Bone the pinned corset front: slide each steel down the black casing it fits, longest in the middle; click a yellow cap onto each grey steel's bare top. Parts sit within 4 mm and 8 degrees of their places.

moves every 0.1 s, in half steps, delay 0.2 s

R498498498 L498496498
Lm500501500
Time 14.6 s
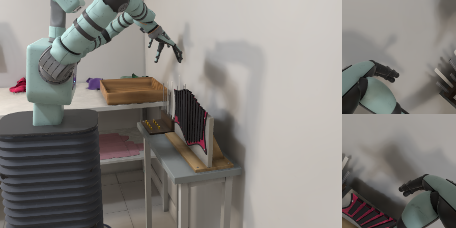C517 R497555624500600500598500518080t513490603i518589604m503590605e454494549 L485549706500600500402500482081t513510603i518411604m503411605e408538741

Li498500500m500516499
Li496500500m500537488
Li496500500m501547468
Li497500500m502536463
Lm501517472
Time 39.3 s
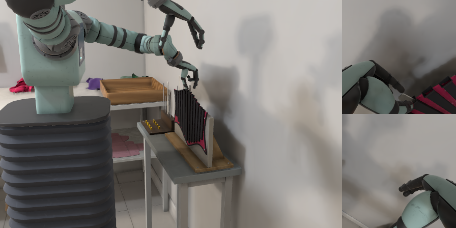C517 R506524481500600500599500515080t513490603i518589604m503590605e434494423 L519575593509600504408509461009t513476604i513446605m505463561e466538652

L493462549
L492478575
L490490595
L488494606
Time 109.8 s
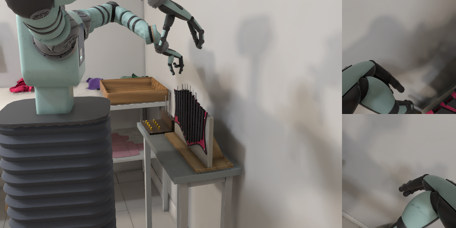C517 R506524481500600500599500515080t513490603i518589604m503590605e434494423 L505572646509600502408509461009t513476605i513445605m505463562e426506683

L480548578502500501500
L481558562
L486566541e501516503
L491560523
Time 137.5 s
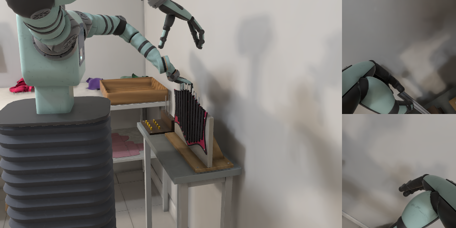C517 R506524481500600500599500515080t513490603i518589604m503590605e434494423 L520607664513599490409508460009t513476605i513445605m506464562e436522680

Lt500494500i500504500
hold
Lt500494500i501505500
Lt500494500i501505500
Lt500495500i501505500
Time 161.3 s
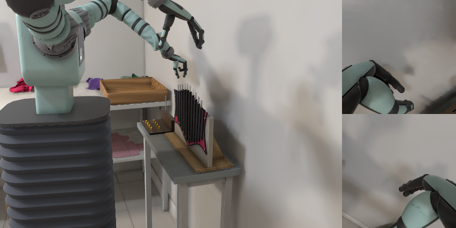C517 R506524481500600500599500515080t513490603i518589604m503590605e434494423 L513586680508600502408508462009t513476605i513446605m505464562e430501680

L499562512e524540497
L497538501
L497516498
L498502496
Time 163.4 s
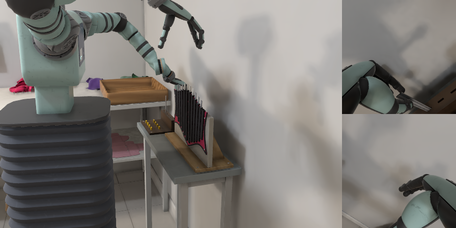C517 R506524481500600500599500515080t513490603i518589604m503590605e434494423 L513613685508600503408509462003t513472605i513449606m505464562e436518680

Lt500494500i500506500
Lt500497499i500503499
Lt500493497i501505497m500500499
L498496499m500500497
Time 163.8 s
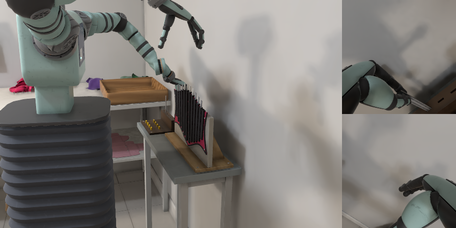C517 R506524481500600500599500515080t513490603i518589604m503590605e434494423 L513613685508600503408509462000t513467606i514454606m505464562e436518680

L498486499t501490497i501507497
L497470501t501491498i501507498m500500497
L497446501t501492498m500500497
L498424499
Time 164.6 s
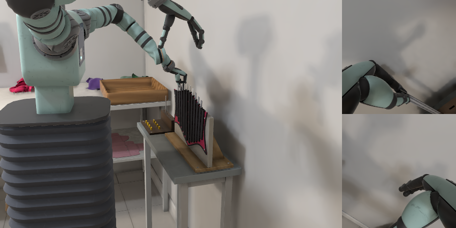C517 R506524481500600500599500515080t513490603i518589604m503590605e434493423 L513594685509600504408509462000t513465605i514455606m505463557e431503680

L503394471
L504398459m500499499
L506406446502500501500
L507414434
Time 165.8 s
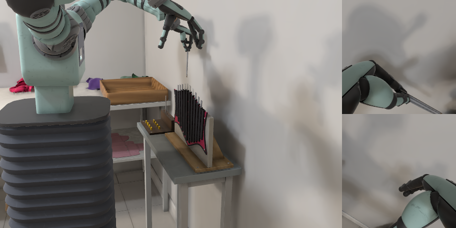C517 R506524481500600500599500515080t513490603i518589604m503590605e434493423 L519546646508599507408510462000t513465605i514455606m505463556e433481672

L511494396502500501500e563470429
L511496393e562470421
L511496393503502499500
L512496394
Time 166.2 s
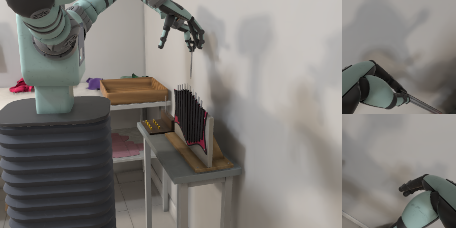C517 R506524481500600500599500515080t513490603i518589604m503590605e434494423 L522544620506599509408509462000t513465605i514455606m505463556e451473654

L511498396
L511498396502500501500
L511498396
L511498396503500499500
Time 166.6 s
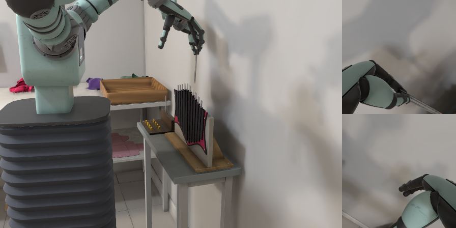C517 R506524481500600500599500514080t513490603i518589604m503590605e434494423 L525544599506599511408510462000t513465605i514455606m505463556e459471640

L511500396
L510504398
L509512402500502500500
L510522412
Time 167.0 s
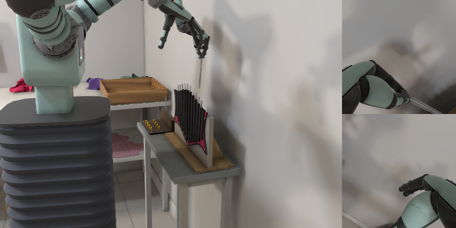C517 R506524481500600500599500514080t513490603i518589604m503590605e434494423 L529544572505599513408510462000t513465605i514455606m505463556e468473613

L507534434501500498500
L503540461501500498500
L499534484
L498526499
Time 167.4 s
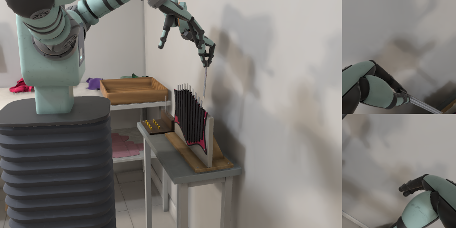C517 R506524481500600500599500514080t513490603i518589604m503590605e434493423 L531551554505599515408510462000t513465605i514455606m505463556e472480598

L497512505
hold
hold
L497498501
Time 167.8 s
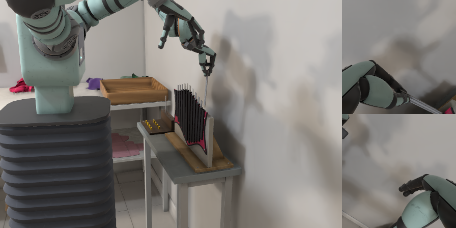C517 R506524481500600500599500515080t513490603i518589604m503590605e434493423 L531556553505599515408510462000t513465605i514455606m505463556e473482597

hold
L496498502
L495500504
L494504505
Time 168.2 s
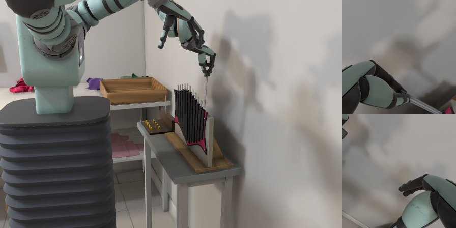C517 R506524481500600500599500515080t513490603i518589604m503590605e434493423 L531556553505599515408510463000t513465605i514455606m505463556e473482597

L497508505
L498512503
L497516505
L497514505
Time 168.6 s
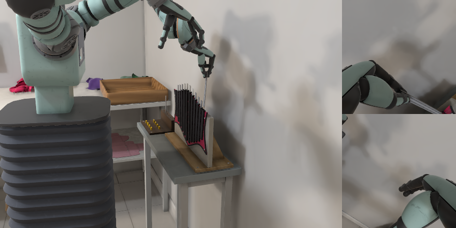C517 R506524481500600500599500515080t513490603i518589604m503590605e434493423 L531558553505599515408510463000t513465605i514455606m505463556e473483597

L496508502
L496504502
hold
hold
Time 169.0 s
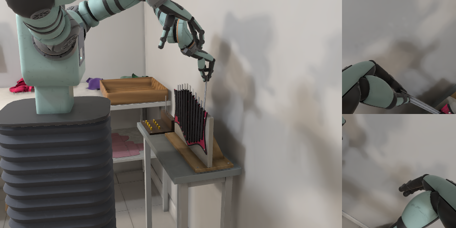C517 R506524481500600500599500515080t513490603i518589604m503590605e434493423 L530561554505599514408510462000t513465605i514455606m505463556e474485597

hold
hold
L498506503
L499518504
L498534506
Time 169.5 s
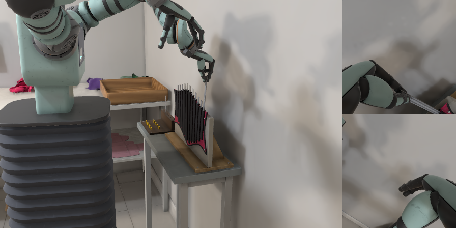C517 R506524481500600500599500515080t513490603i518589604m503590605e434493423 L530562554505599514408510463000t513465605i514455606m505463556e474485597

L497548508
L496564509
L496574509
L496566509
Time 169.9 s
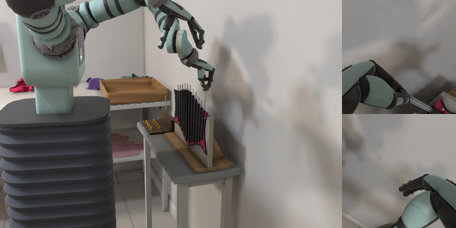C517 R506524481500600500599500515080t513490603i518589604m503590605e434493423 L530571555505599515408510462000t513465605i514455606m505463556e475489596

L496550509
L497534508
L498522506
L499510504
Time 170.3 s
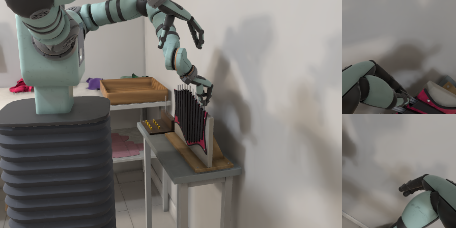C517 R506524481500600500599500515080t513490603i518589604m503590605e434493423 L530585556505599515408510462000t512466605i514456606m505463556e478499595

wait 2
Lt502494498i501505498
Lt500498500i500502500
Lt500501500i500499500
Lt500501500i500498500
Lt500501500i500498500
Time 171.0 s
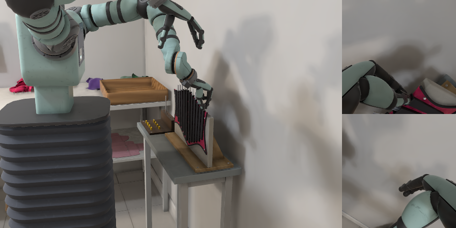C517 R506524481500600500599500515080t513490603i518589604m503590605e434493423 L530587557505599514408510462000t512467606i514455606m505463556e478500595

Lt500502500i499497500
Lt500505499i499494500m500500501
Lt501509499i499492500m500501503
Lt500507499m500501503
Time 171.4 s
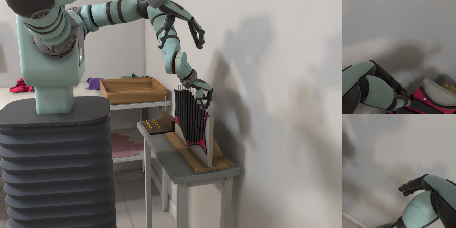C517 R506524481500600500599500515080t513490603i518589604m503590605e434493423 L530587557505599514408510462000t512469606i514454606m505463556e478500595

Lt500504500m500501504
Lt500501500
hold
L497494501t500499500m500500502
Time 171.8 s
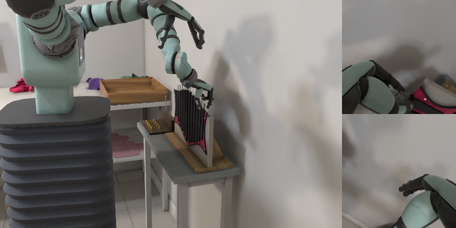C517 R506524481500600500599500515080t513490603i518589604m503590605e434493423 L530587557505599514408510463009t512477605i513446606m506464560e478500595

L497484501
L497470501
L498456503e492468497
L495446511e490458510
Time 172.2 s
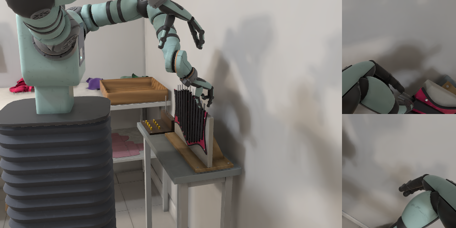C517 R506524481500600500599500515080t513490603i518589604m503590605e434493423 L530584556505599515408510463009t512476605i513446606m506464562e478498595

L488448535
L480454564498500499500
L474464587
L469476600497500501500
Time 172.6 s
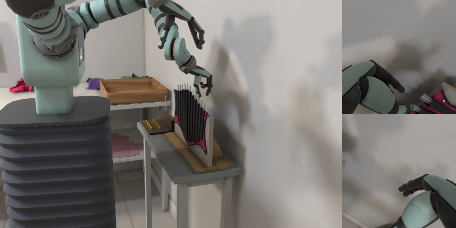C517 R506524481500600500599500515080t513490603i518589604m503590605e434493423 L528574564506599514408511463008t512476605i513446606m506464562e476488602

L469486605
L470490606
L469494605497498501500
L468496607
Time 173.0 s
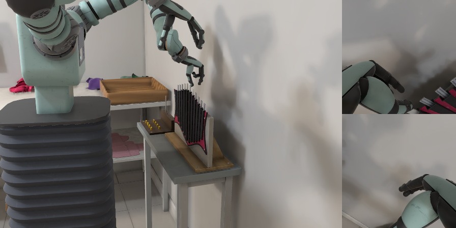C517 R506524481500600500599500515080t513490603i518589604m503590605e434493423 L522570586506599512408510463008t512476605i513446606m506464562e471480622

L468498607
L469498605498500499500e456516606
L469498605e445522611
L468498607497500501500e433524604
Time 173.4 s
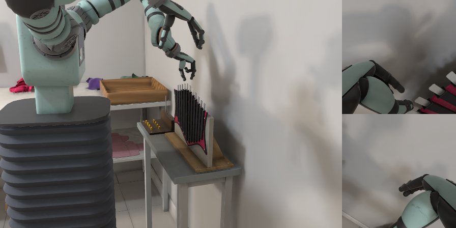C517 R506524481500600500599500515080t513490603i518589604m503590605e434494423 L515570608507599510408510462008t512476605i513446606m506464562e463480644

L469500605e423528600
L469500605498498499500e417530588
L468500602498498499500e410536581
L468502602
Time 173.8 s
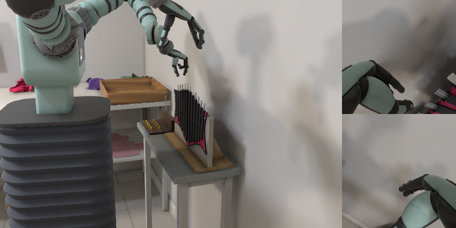C517 R506524481500600500599500515080t513490603i518589604m503590605e434494423 L510570629507599508408510462008t512476605i513446606m506464562e450484662

L470506603498500499500
L471512602e409532544
L469518600498500499500
L471526599498500499500
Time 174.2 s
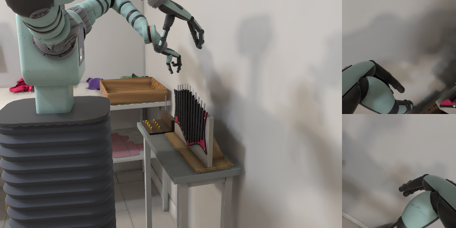C517 R506524481500600500599500515080t513490603i518589604m503590605e434494423 L503572654508599507408510462008t512476605i513446606m506464562e425493679

L473536596497500501500
L472546590
L474558579498498499500
L481572567
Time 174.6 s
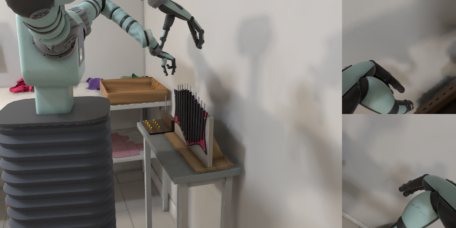C517 R506524481500600500599500515080t513490603i518589604m503590605e434494423 L497579673508600505408509462008t512476605i513446606m506464562e414496682

L485578546
L491578528
L494560513
L498536503499500497500
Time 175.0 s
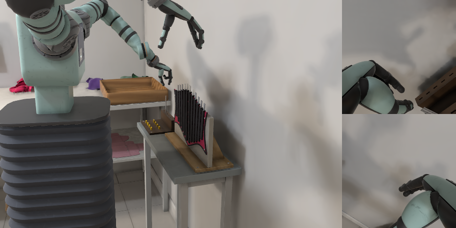C517 R506524482500600500599500515080t513490603i518589604m503590605e434494423 L493598687508600504408509461008t512476605i513446606m506464562e417504684

L499514497
hold
L497496498500500500500
hold
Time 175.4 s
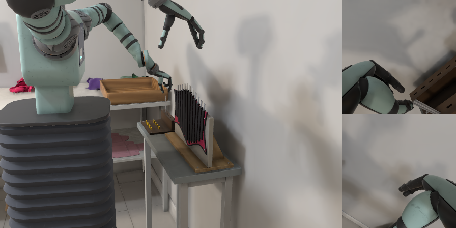C517 R506524482500600500599500515080t513490603i518589604m503590605e434494423 L493603687509600504408510461008t512476605i513446606m506464562e418507684

hold
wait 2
L498506499
L498516499
L498526499
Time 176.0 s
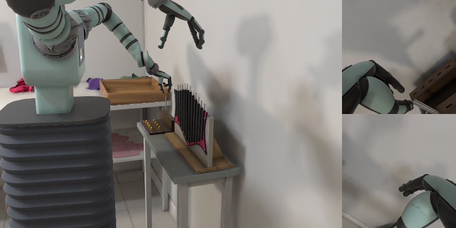C517 R506524481500600500599500515080t513490603i518589604m503590605e434494423 L493603687509600504408509461008t512476605i513446606m506464562e419508684

L498532499
L497528501
L498520499
L498510499
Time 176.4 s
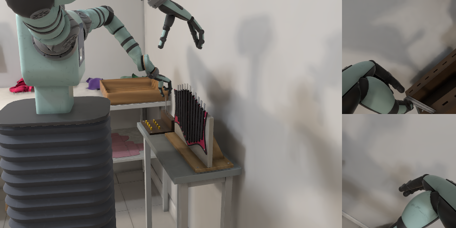C517 R506524481500600500599500515080t513490603i518589604m503590605e434494423 L493609687508600504408509461008t512476605i513446606m506464562e421511684

hold
hold
Lt500496500i500504500
Lt500494500i500506500
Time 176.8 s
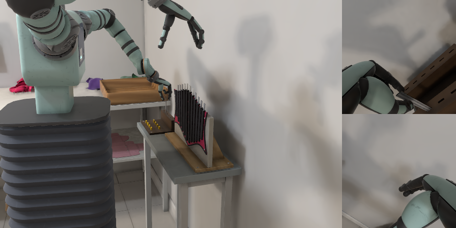C517 R506524481500600500599500515080t513490603i518589604m503590605e434494423 L493613687509600503408509461008t512476605i513446606m506464562e422514684

Lt500494500i501506500
Lt500494500i501507500
Lt500494500i501506500
Lt500494499i501506499
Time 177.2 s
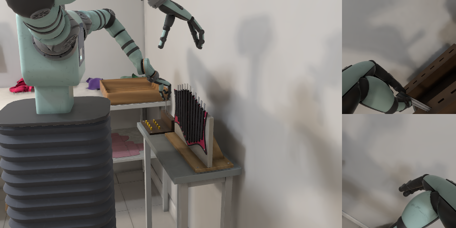C517 R506524481500600500599500515080t513490603i518589604m503590605e434494423 L493613687509600504408509461000t513470605i513452606m506464562e422514684

Lt500496499
Lt501494498i501507498m500500498
L498496499m500500497
L498486499t501493498i501507498
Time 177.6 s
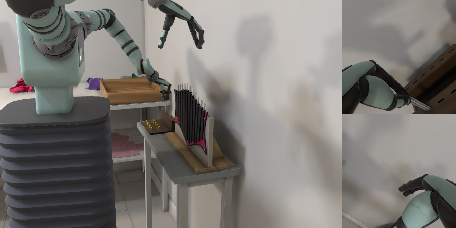C517 R506524481500600500599500515080t513490603i518589604m503590605e434494423 L493613687509600504408509461000t513467605i514456606m506464562e422514684

L498474499m500500497
L498454499m500500497
L497432501
L497414501
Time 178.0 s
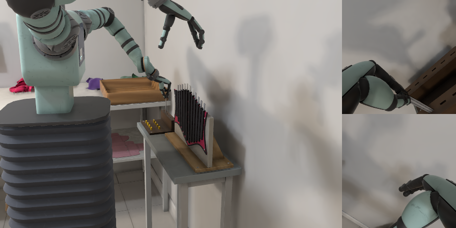C517 R506524482500600500599500515080t513490603i518589604m503590605e434494423 L493607687509600504408509461000t513467605i514457606m506464558e420510685

L498402499m500499498
L499400494
L501400488
L503400478
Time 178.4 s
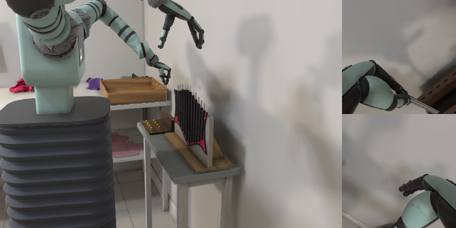C517 R506524481500600500599500515080t513490603i518589604m503590605e434494423 L493587687509600504408510461000t513467605i514457606m506463556e410500684

L506402467497500501500
L510410454496500499500
L514420441496500499500
L517432429496500499500
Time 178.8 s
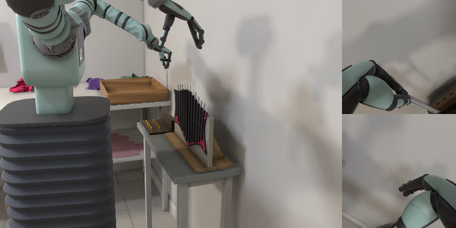C517 R506524481500600500599500515080t513490603i518589604m503590605e434494423 L495567680509600502408509461000t513467605i514457606m506463555e402497683

L518446418494500498500
L520460412494500498500
L521472410494502498500
L519484409494502498500e556478490
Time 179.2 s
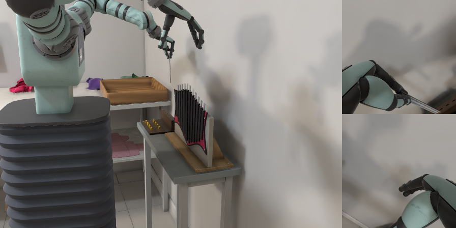C517 R506524481500600500599500515080t513490603i518589604m503590605e434494423 L499555662510599499409509461000t513467605i514457606m506463555e407494682

L519492413494500498500
L516498428494500498500
L509504445
L503506468496500499500
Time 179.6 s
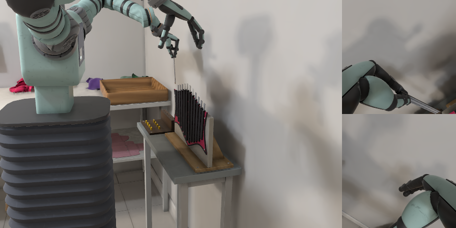C517 R506524481500600500599500515080t513490603i518589604m503590605e434493423 L503553646511599495408508461000t513467605i514457606m506463555e417491680

L500508486
hold
L497500501
hold
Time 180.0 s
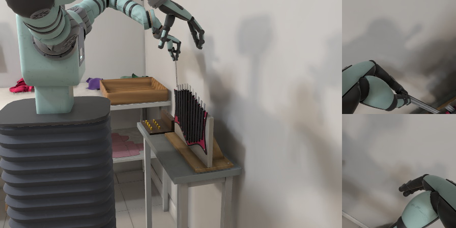C517 R506524481500600500599500515080t513490603i518589604m503590605e434494423 L505556639511599492409508460000t513467605i514457606m506463555e423490679

hold
L494498498
L489500498
L492504497
L496510499
